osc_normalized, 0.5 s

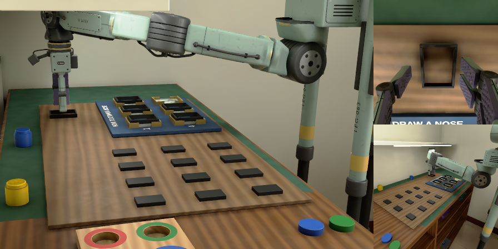R 819 -260 848, -1 0 -100, -1 -100 0, 70. Base. Camera 899 1250 1209, -28 -92 -27, -96 28 2

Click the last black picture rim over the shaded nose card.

[-0.006, -0.026, -0.073, 0.004, -0.011, 0.013, -0.17, 0.000, 0.000, 0.000]
